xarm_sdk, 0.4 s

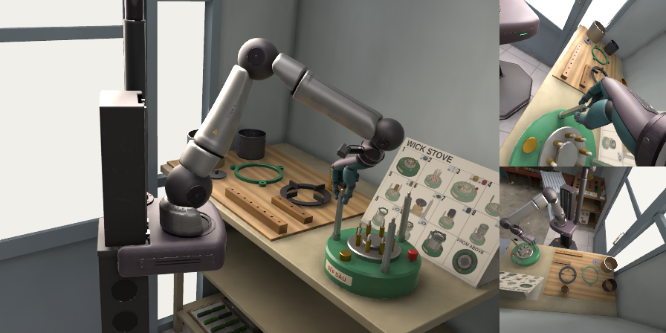R 460 -14 196, 0 0 -100, -27 96 0, 7, tips 15 30 125, 16 61 126, 7 43 74, -10 40 66, -21 39 59. Base. Camera -98 -1204 776, 23 90 -37, 97 -22 6
arm.set_servo_cartesian([460.3, -14.3, 195.7, 179.9, 0.0, -164.5])
arm.set_gripper_position(61)
arm.move_thumb(14.9, 30.3, 124.5)
arm.move_index(15.8, 61.3, 126.1)
arm.move_middle(6.6, 43.1, 73.9)
arm.move_ring(-9.6, 40.1, 65.6)
arm.move_little(-21.5, 39.0, 59.3)
base.move(0.0, 0.0, 0.0)

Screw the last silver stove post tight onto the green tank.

arm.set_servo_cartesian([460.7, -14.5, 195.7, 180.1, 0.4, -212.7])
arm.set_gripper_position(0)
arm.move_thumb(16.8, 48.0, 117.7)
arm.move_index(18.8, 42.7, 118.0)
arm.move_middle(6.6, 43.2, 69.9)
arm.move_ring(-9.6, 40.1, 61.5)
arm.move_little(-20.5, 39.0, 56.3)
base.move(-0.1, 0.0, 0.0)
